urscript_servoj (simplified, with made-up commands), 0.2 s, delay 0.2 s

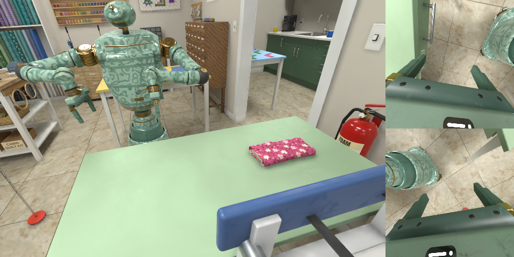R joints 76 73 -75 132 115 -96 18, 365 -266 913, 0 17 -98, 93 -35 -6, 110. L joints 69 32 -77 126 97 -127 41, 408 98 878, 25 0 -97, -97 1 -25, 110. Torso joints 288. Base. Camera 1385 71 1338, -84 19 -51, 25 97 -5
right: servoj([1.3338, 1.2779, -1.3136, 2.3119, 2.0032, -1.6837, 0.3158])
right: rq_move(0)
left: servoj([1.2040, 0.5534, -1.3376, 2.2066, 1.6898, -2.2095, 0.7099])
left: rq_move(0)
set_torso([0.288])
set_base([0.000, 0.000, 0.0000])

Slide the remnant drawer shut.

right: servoj([1.3355, 1.2766, -1.3131, 2.3094, 2.0058, -1.6861, 0.3158])
left: servoj([1.3184, 0.6339, -1.3481, 2.3205, 1.9142, -2.2290, 0.8019])
set_base([0.000, 0.000, -0.0005])
